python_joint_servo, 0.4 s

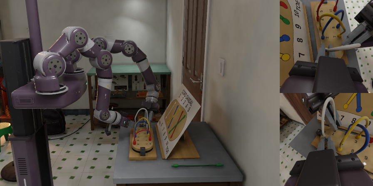R joints -40 50 68 72 4 -70 0, 398 80 880, 70 52 -49, 60 -80 1, 12. L joints 4 74 11 71 -131 -52 28, 472 85 881, -19 -61 -77, -95 30 0, 12. Torso joints 841. Base. Camera 428 -1221 1433, 0 96 -27, 100 -1 -1
right.servo_j([-0.706, 0.866, 1.184, 1.256, 0.066, -1.223, 0.006])
right.gripper.move(0.012)
left.servo_j([0.070, 1.288, 0.197, 1.243, -2.291, -0.915, 0.486])
left.gripper.move(0.012)
torso.move(0.841)
base.move(0.000, 0.000, 0.000)

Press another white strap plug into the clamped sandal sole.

right.servo_j([-0.706, 0.926, 1.172, 1.208, 0.067, -1.221, 0.006])
right.gripper.move(0.000)
left.servo_j([0.071, 1.334, 0.192, 1.202, -2.291, -0.915, 0.485])
left.gripper.move(0.000)
